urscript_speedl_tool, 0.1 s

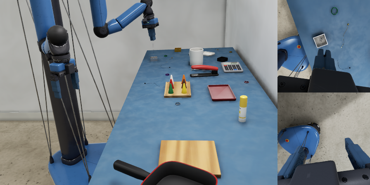R -319 402 1077, 0 100 0, -50 0 -87, 94. L 64 365 1826, 12 99 4, 86 -9 -51, 4. Base. Camera 1370, -3 37 93, 100 7 0

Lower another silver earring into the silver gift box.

speedl(in_tool([0.000, 0.000, 0.000, 0.00, 0.00, 0.00]), a=5) # right
rq_move(0) # right
speedl(in_tool([0.000, 0.000, 0.000, 0.00, 0.00, 0.00]), a=5) # left
rq_move(254) # left
set_base([0.000, 0.000, 0.00])
